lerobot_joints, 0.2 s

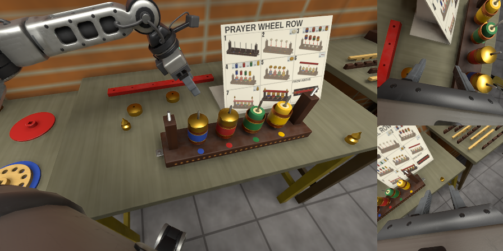R joints 91 93 -64 130 -95 71 32, 414 -339 1017, 70 11 -71, 15 -99 0, 43. L joints 85 57 -80 105 -88 66 -6, 495 176 888, 29 -41 -87, -81 -59 0, 68. Torso joints 297. Base. Head 22 49. Camera 112 30 1167, 61 25 -75, 38 -93 0
{"right_j1.pos": 91.2, "right_j2.pos": 93.1, "right_j3.pos": -64.3, "right_j4.pos": 130.4, "right_j5.pos": -95.2, "right_j6.pos": 71.4, "right_j7.pos": 31.7, "right_grip.pos": 40, "left_j1.pos": 84.8, "left_j2.pos": 56.8, "left_j3.pos": -79.9, "left_j4.pos": 105.4, "left_j5.pos": -87.9, "left_j6.pos": 66.4, "left_j7.pos": -6.2, "left_grip.pos": 62, "t1.pos": 297.0, "forward.pos": 0.0, "left.pos": 0.0, "turn_left.pos": 0.0, "pan.pos": 22.2, "tilt.pos": 48.7}

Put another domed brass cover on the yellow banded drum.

{"right_j1.pos": 91.2, "right_j2.pos": 93.0, "right_j3.pos": -64.3, "right_j4.pos": 130.4, "right_j5.pos": -95.2, "right_j6.pos": 71.4, "right_j7.pos": 31.7, "right_grip.pos": 40, "left_j1.pos": 81.3, "left_j2.pos": 58.7, "left_j3.pos": -79.7, "left_j4.pos": 98.0, "left_j5.pos": -85.5, "left_j6.pos": 64.6, "left_j7.pos": -16.8, "left_grip.pos": 65, "t1.pos": 297.0, "forward.pos": 0.0, "left.pos": 0.0, "turn_left.pos": 0.0, "pan.pos": 22.3, "tilt.pos": 48.7}
